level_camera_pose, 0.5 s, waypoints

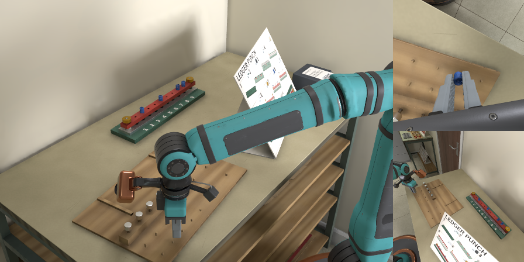R -48 825 809, 0 100 0, 1 0 -100, 14. Base. Camera 878, 0 55 83, 100 0 0
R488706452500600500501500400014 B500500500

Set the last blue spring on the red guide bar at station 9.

R474690498500600500533500406000
